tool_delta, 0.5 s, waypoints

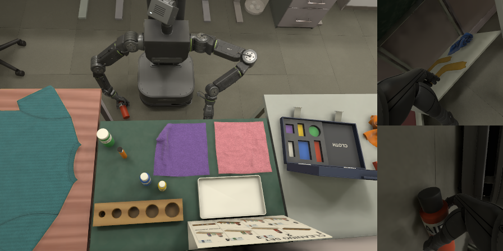R -383 1786 847, 9 76 -64, 90 21 39, 74, tips 13 -4 105, 20 83 105, 5 83 105, -8 33 56, -18 33 50. L 235 1379 598, -1 100 -10, 8 10 99, 81, tips 13 10 103, 18 -89 104, 3 -90 105, -11 -90 102, -24 -88 86. Base. Camera 1814, 9 93 36, 100 -9 0

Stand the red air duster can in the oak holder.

R500500500500500500491t500504500i500495500m500495500r500500501l500500500 L500500500 B500500500
